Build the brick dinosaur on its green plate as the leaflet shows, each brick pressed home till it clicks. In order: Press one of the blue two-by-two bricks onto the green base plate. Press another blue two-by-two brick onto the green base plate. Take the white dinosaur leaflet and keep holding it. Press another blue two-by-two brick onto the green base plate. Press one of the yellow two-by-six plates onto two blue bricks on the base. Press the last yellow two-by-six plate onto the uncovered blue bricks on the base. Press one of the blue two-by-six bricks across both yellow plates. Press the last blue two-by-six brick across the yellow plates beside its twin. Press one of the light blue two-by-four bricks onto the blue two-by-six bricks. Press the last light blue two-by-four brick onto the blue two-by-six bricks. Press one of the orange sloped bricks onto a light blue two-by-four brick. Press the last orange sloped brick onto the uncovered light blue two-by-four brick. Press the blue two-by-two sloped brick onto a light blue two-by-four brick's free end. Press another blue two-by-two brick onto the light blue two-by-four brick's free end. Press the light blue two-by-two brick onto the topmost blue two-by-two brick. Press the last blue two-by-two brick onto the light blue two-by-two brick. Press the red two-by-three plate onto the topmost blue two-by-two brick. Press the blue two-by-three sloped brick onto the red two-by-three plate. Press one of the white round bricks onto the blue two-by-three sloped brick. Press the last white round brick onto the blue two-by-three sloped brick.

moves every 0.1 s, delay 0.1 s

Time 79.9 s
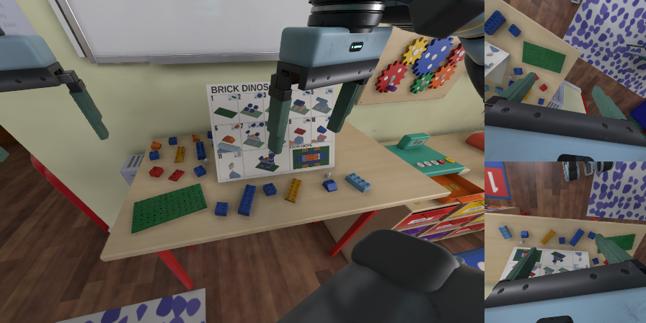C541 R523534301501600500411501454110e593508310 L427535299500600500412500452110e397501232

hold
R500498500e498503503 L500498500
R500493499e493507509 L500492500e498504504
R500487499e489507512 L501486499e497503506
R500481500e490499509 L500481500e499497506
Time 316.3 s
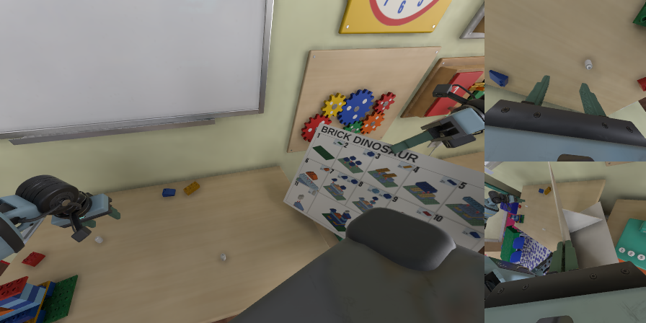C541 R596564333428569510557550566003e640561260 L385623319488596527409500458059e377556231

hold
hold
hold
B500500499
B503499490
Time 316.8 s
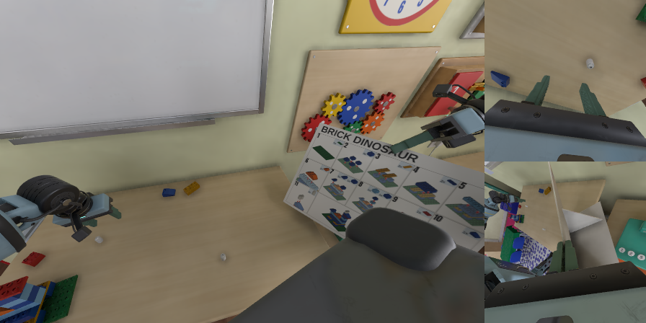C541 R596564333428569510557550566003e640561260 L385623320488596527408500460059e377556231

B509498473
B514497455
B517495443
B519495439
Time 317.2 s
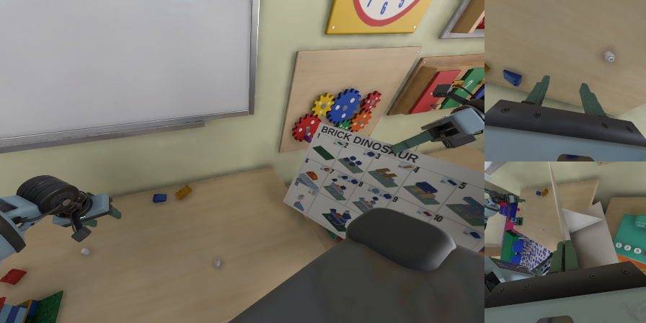C541 R596564333428569510557550566003e640562260 L385623320488596527408500460059e377556231

B518495442
B515496452
B510497467
B504499486
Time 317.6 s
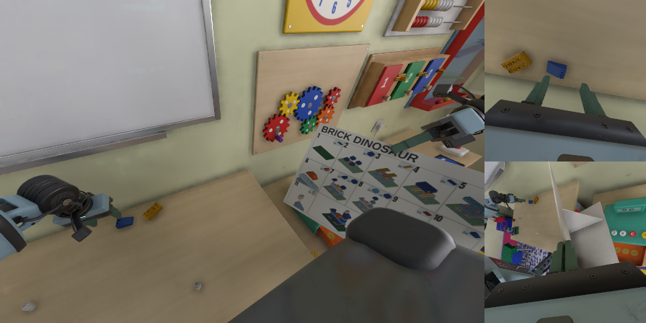C541 R596564333428569510557550566003e640561258 L385623320488596527408500460059e377556234

hold
hold
hold
hold
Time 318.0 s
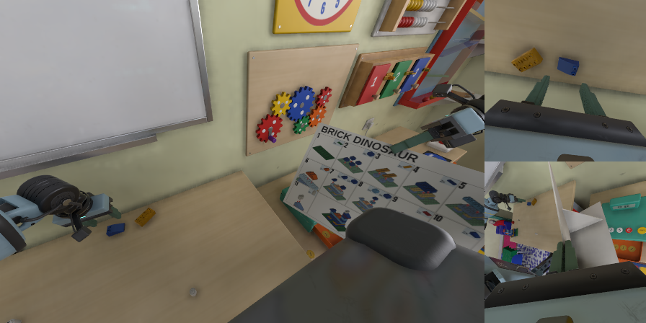C541 R596564333428569510556550566003e640562260 L385623320488596527409500460059e377556231

hold
hold
hold
L499509499
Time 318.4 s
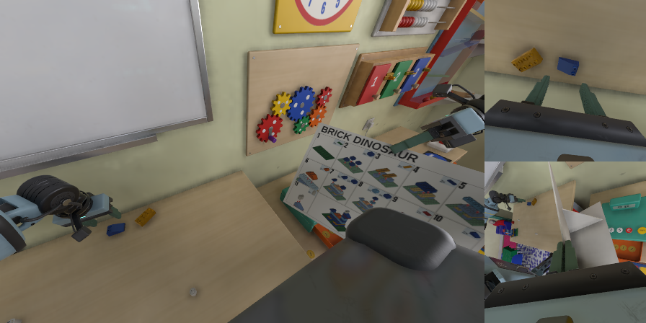C541 R596564333428569510556550566003e640561260 L385623320488596527408500460059e377556231

L499517499
L499518499
L499512499
L500506499
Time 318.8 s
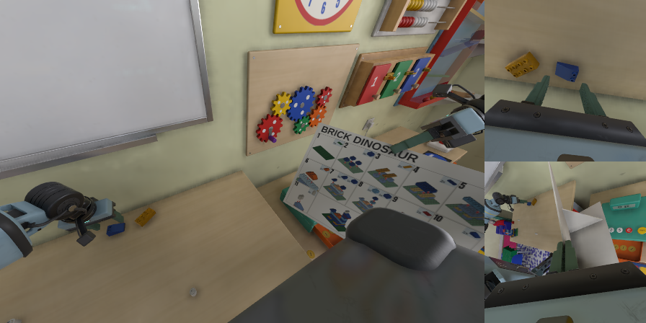C541 R596564333428569510557550566003e640562260 L384629320488596527409500460059e377559231

hold
L500500500
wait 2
L500511501
L500521502500499500500
